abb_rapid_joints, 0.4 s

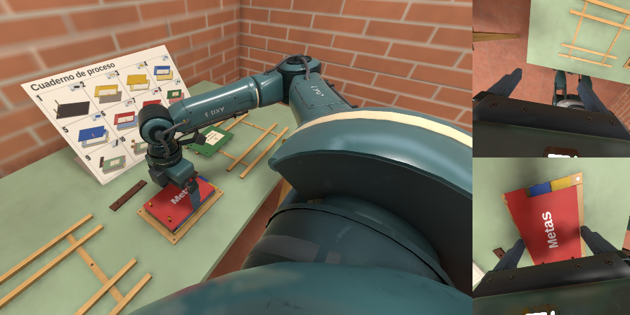R joints 85 59 -95 119 -96 84 -31, 387 -239 42, -2 -1 -100, -100 -1 2, 110. L joints -9 121 42 119 -48 98 -133, 304 284 322, 0 0 -100, 0 -100 0, 110. Torso joints 353. Base. Head -54 43. Camera 78 -67 466, 43 -59 -68, -81 -59 0
T_ROB_R: MoveAbsJ [84.9,59.3,-95.3,118.7,-96.3,83.6,-30.5], vmax, fine, tool0;
T_ROB_R: g_MoveTo 110.0;
T_ROB_L: MoveAbsJ [-8.8,120.7,41.8,119.5,-48.0,98.3,-133.4], vmax, fine, tool0;
T_ROB_L: g_MoveTo 110.0;
Set_torso [352.6];
Set_base [0.0,0.0,0.0];
Set_head [-53.7,43.0];

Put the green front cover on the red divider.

T_ROB_R: MoveAbsJ [85.9,59.4,-94.5,118.8,-95.0,84.8,-30.7], vmax, fine, tool0;
